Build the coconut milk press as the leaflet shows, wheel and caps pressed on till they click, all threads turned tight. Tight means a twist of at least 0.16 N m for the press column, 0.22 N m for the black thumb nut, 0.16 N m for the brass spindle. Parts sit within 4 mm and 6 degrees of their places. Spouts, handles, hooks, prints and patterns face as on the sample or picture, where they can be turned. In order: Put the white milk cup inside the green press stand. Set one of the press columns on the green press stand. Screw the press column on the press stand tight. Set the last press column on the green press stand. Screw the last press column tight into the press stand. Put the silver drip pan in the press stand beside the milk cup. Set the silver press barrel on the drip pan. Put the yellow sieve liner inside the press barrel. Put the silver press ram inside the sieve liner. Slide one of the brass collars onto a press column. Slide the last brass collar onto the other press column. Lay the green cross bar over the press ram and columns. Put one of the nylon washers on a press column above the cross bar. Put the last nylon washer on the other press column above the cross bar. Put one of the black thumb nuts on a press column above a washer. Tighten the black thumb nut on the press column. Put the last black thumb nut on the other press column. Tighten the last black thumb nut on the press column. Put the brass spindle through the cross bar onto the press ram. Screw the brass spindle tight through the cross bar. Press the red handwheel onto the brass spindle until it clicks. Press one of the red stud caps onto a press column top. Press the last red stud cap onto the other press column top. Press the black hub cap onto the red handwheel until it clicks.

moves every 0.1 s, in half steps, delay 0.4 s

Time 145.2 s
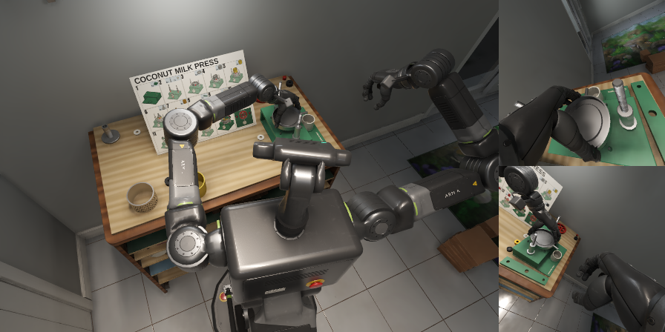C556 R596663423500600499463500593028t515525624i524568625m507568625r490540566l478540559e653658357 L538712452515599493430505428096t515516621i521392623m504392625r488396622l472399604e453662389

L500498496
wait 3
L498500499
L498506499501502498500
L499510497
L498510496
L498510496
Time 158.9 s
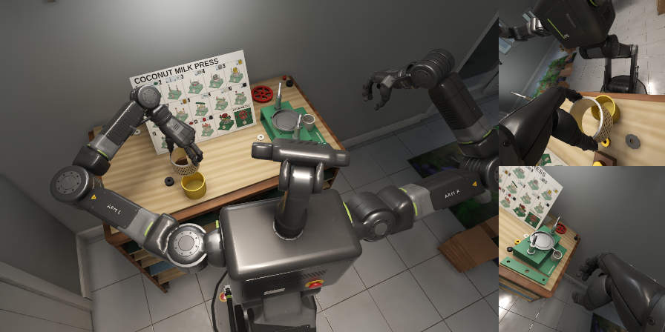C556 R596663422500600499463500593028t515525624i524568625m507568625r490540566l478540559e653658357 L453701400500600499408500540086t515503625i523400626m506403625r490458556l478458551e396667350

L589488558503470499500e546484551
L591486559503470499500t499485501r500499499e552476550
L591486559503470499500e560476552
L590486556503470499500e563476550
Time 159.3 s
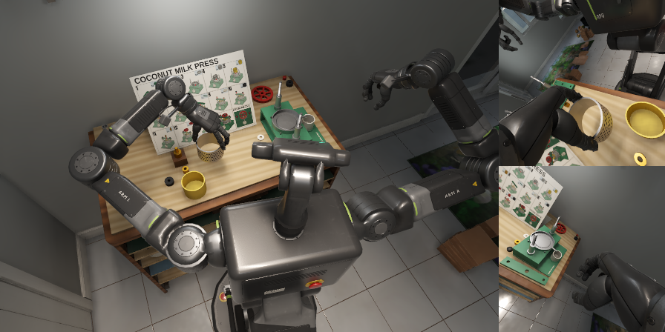C556 R596663423500600500463500593028t515525624i524568625m507568625r490540566l478540559e653658357 L473699412499600499402499518086t515503625i523400626m506403625r490458556l478458551e406664362

L588488555503470499500e567474545
L587486557503470499500
L589486558503470499500
L591486559503472499500
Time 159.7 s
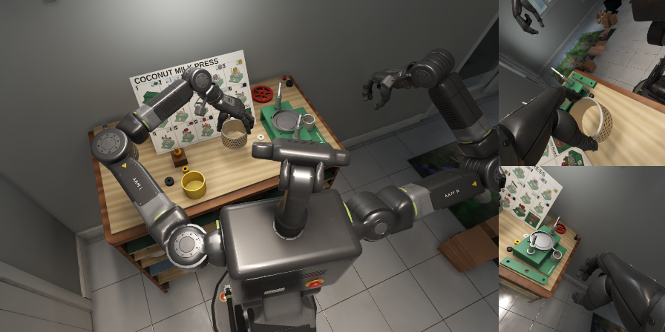C556 R596664423500600500463500593028t515525624i524568625m507568625r490540566l478540559e653658357 L493697425500600499400500496086t514502625i523401626m506403625r490457556l478458551e419659374

L589488558503476499500e592482534
L587490557503480499500e599482529
L578496549503486499500
L564506541503492499500
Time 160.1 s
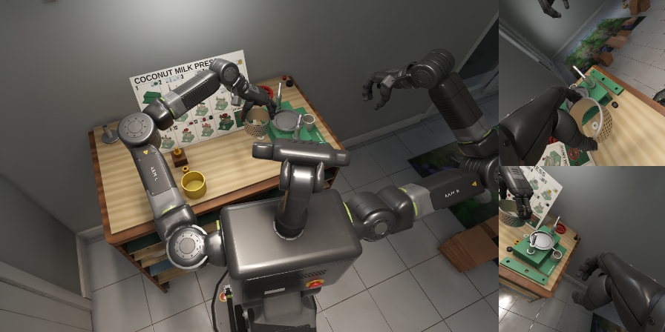C556 R596663423500600500463500593028t515525624i524568625m507568625r490540566l478540559e653658357 L511695436500600499403500477086t514503625i523401626m506403625r490457556l478458551e431655380

L544516531503496499500
L530524520502496501500
L514524511
L503522502
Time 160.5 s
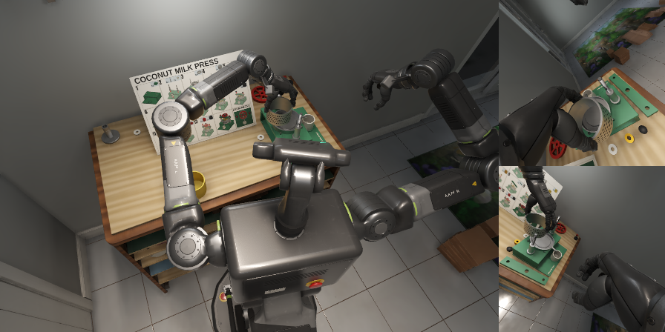C556 R596664423500600499463500593028t515525624i524568625m507568625r490540566l478540559e653658357 L532694448500600499407500462086t514502625i523401626m506403625r490457556l478458551e456654388

L499512497
L498500496t501485502
hold
hold
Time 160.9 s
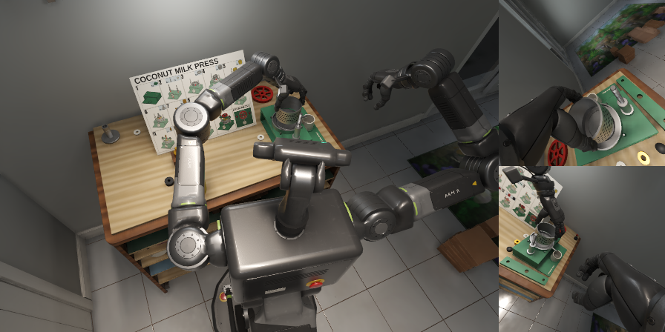C556 R596663423500600499463500593028t515525624i524568625m507568625r490540566l478540559e653658357 L538699453500600499408500460086t514502625i523401626m506403625r490457556l478458551e462656389

hold
hold
hold
L496494495
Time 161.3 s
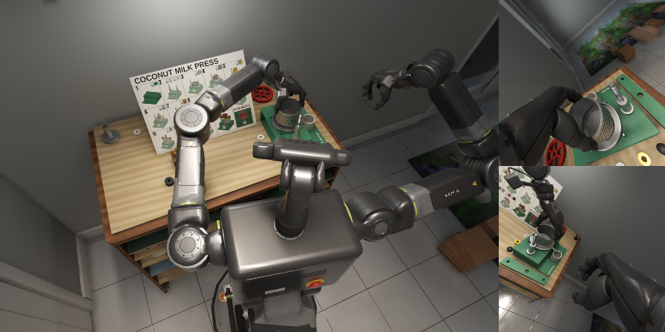C556 R596663423500600500463500593028t515525624i524568625m507568625r490540566l478540559e653658357 L538701453500600499408500460086t515503625i523401626m506403625r490457556l478458551e461658389

hold
hold
hold
hold
hold
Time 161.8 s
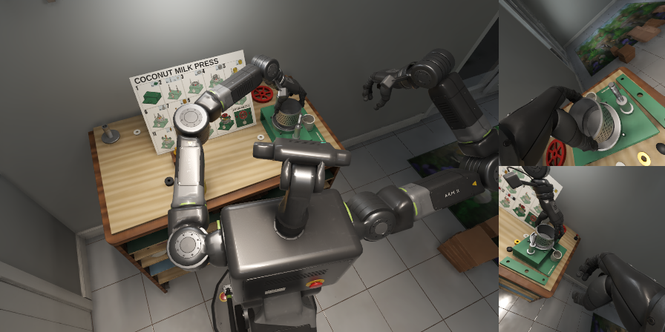C556 R596663423500600499463500593028t515525624i524568625m507568625r490540566l478540559e653658357 L538700453500600500408500460086t515503625i523401626m506403625r490457556l478458551e461657389

hold
L498502496503500499500
L498506496
L496510495504500500500
L496510495
L498510496
L499508497
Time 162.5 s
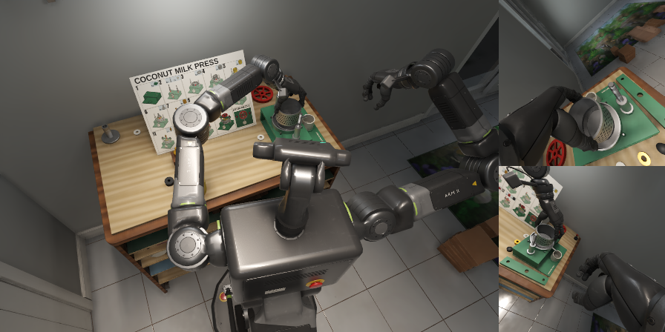C556 R596664423500600499463500593028t515525624i524568625m507568625r490540566l478540559e653658357 L538701453500600500408500460086t515503625i523401626m506403625r490457556l478458551e461657389

L499510497
L499514497
L498512496
L498506496
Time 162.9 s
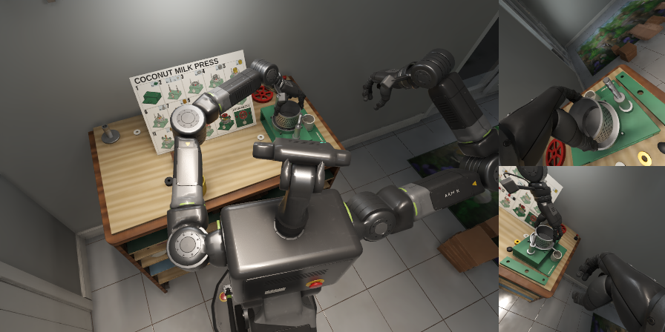C556 R596663423500600499463500593028t515525624i524568625m507568625r490540566l478540559e653658357 L538704452500600502408501460086t515503625i523401626m506403625r490457556l478458551e459659389

Le502510501
L499500497
hold
hold
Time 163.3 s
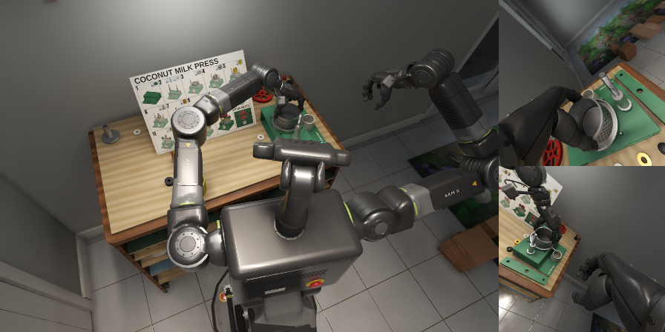C556 R596664423500600499463500593028t515525624i524568625m507568625r490540566l478540559e653658357 L538707452500600502408501460086t515503625i523401626m506403625r490457556l478458551e459661390

hold
hold
hold
Lt499493501i500502500m500506500
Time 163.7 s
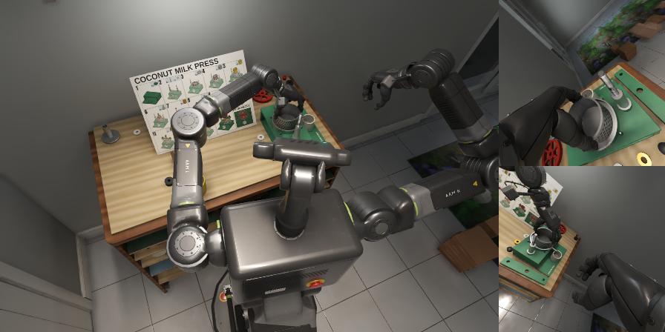C556 R596663423500600499463500593028t515525624i524568625m507568625r490540566l478540559e653658357 L538708452500600502408501460086t515503625i523401626m506403625r490457556l478458551e459662390

Lt501500500i500501500m500501500
Lt500501500i500499500m500499500
L498496496t500501500i500498500m500498500
L498484496t500501500i500498500m500498500
L497470498t500501500i500498500m500498500
L498456496m500498500
L494448494t500502499i500499500m500496500r500502504l501502502
L483454485t500503499r500501503l500501503
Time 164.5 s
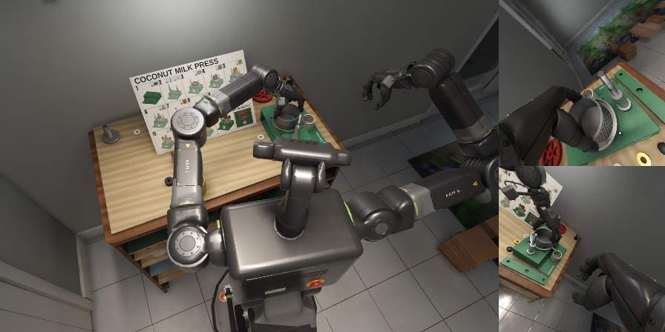C556 R596664423500600499463500593028t515525624i524568625m507568625r490540566l478540559e653658357 L538707452500600502408501460091t515505625i523398626m506400625r490457556l478458551e459661390

L469468474500502500500r500502507l501502506
L451484461r500501504l500500504e438482484
L437496450500502500500l500501502
L423506438500504500500t500501500i500498499r500500502l500500502
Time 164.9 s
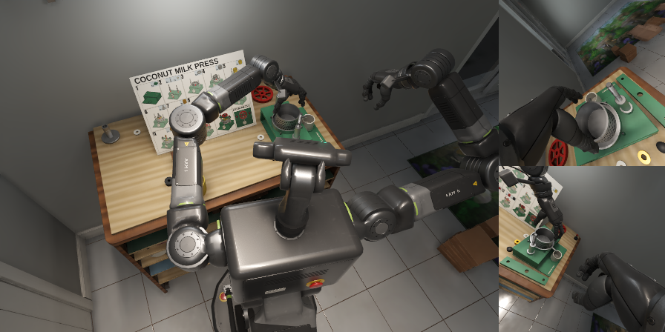C556 R596663423500600499463500593028t515525624i524568625m507568625r490540566l478540559e653658357 L537698452500600502408501460095t515507625i524396625m506397625r490458557l479459552e459658389

L417512432498506499500
L414518430497506501500r500500502e405508457
L414522430497506501500r500500502l500500501e407508449
L414522430498508499500r500500502e410514444
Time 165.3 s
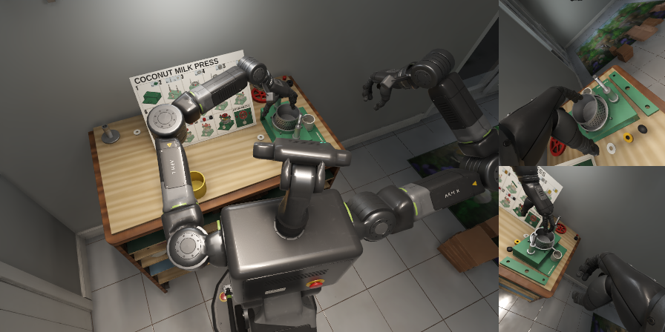C556 R596663423500600500463500593028t515525624i524568625m507568625r490540566l478540559e653658357 L524696441500600503407501462096t515509624i523398626m506396625r490460562l478460557e440655384

L414524430497508501500
L412522429497508501500l501501501
L412522429497506501500
L413522431498506499500e431520421
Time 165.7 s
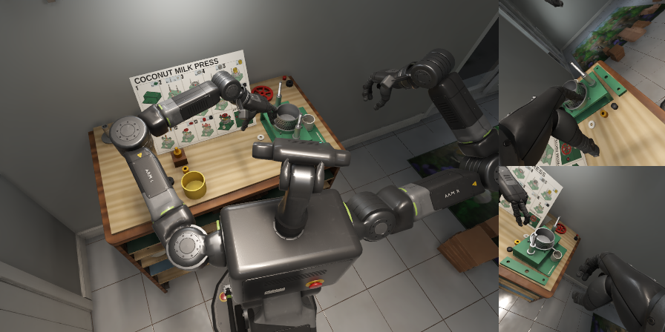C556 R596664423500600499463500593028t515525624i524568625m507568625r490540566l478540559e653658357 L505701427500600502406501467096t515510624i523400626m506396625r490460565l478460559e419657374

Re502506501 L413522431498508499500
L413522431497508501500
L413524431497506501500
L413522431500506500500
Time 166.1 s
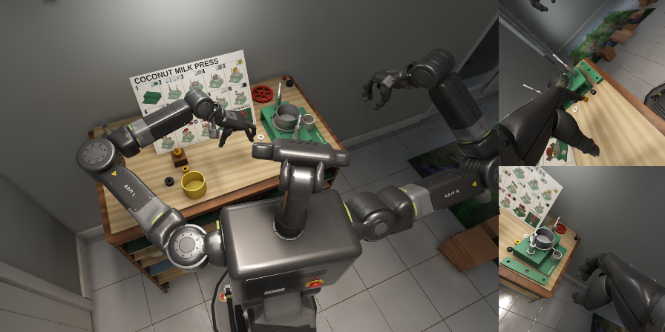C556 R596663423500600499463500593028t515525624i524568625m507568625r490540566l478540559e653658357 L489705413500600502404501471096t515510624i523400626m506396625r490460566l479461559e406661362

L416524433499506502500e464516401
L427524440e475510410
L438524451e484508422
L460522469e490508447
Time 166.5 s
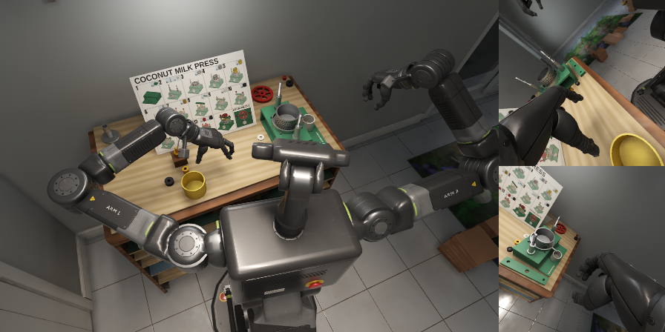C556 R596663423500600500463500593028t515525624i524568625m507568625r490540566l478540559e653659357 L470710399501600501403501476096t515510624i523400626m506396625r490460566l479461560e393667343

L480518486
L493510496
L497502501
hold
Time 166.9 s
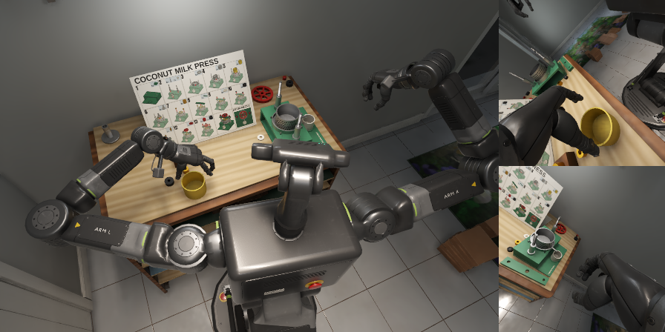C556 R596663422500600500463500593028t515525624i524568625m507568625r490540566l478540559e653659357 L455716387500600501403500477096t515510624i523400626m506396625r490460566l479461560e386670323

hold
hold
hold
hold
L501500503
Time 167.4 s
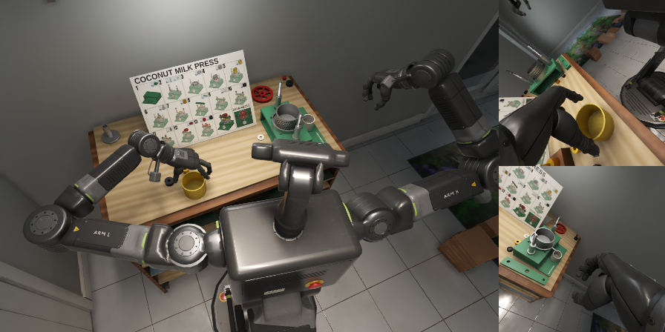C556 R596663422500600500463500593028t515525624i524568625m507568625r490540566l478540559e653659357 L453718385500600501403500478096t515510624i523400626m506396625r490460566l479461560e386671319

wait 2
L499500502
hold
Lt500497501i501498499m500503500
L500504500t500495501i500497499m500502500
L500508500498500499500t500489502i501500500m500505500r500500498l500499498
L500516500t500499500i500496499m500501500r499500500l500499500
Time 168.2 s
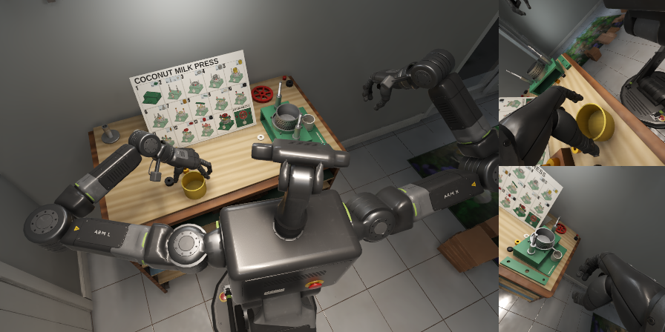C556 R596663422500600500463500593028t515525624i524568625m507568625r490540566l478540559e653659357 L453718386500600501403500478096t515510624i523400626m506396625r490460566l479461560e386671320

L500522500t500494501i500499500m500505500r500500499l500500499
L498518499t500505499i500497499m500499500r500500501l500500501
L498512499t500504499
Ll500500501
hold
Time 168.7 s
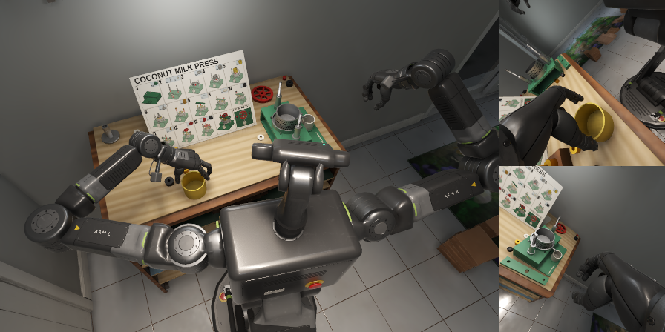C556 R596663422500600500463500593028t515525624i524568625m507568625r490540566l478540559e653659357 L454721386500600500403500478087t515503625i524401626m506400625r490460565l479460559e386672320

hold
hold
hold
L499500502t500494500i500504500m500505500
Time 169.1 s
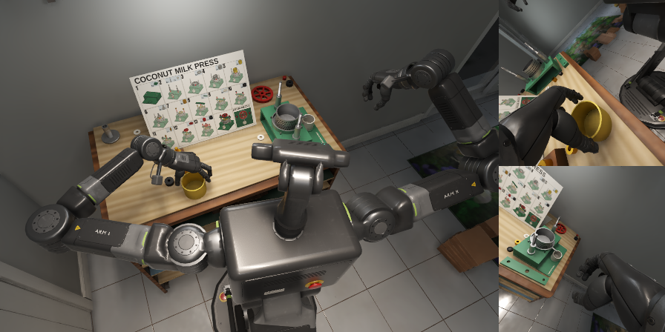C556 R596663422500600500463500593028t515525624i524568625m507568625r490540566l478540559e653659357 L453723386500600500403500478093t515507624i524399626m506399625r490460566l479461560e386672320

L499502502
Lm500505500
L500500500t500495500i500503499m500505500
Lt500495500i500503500m500505500
Lt500494500i500504500m500505500
Lt500499500i500505500m501500500
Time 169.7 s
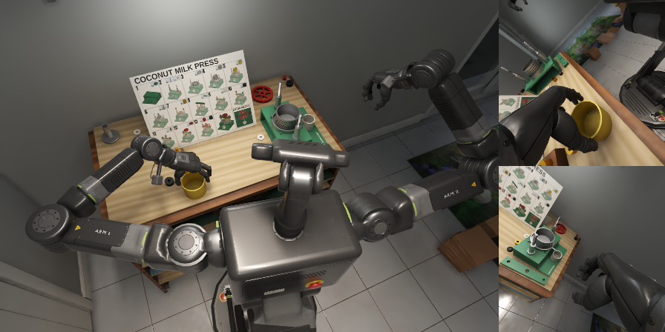C556 R596663422500600500463500593028t515525624i524568625m507568625r490540566l478540559e653659357 L453724386500600500403500478083t515501624i523403626m506404625r490460566l479461560e386672320

hold
Lt500493501i500501500m500503500
Lt501486501i500502501m500505500r500500497l500500498
Lt501481500i500505501m500508500l501500497
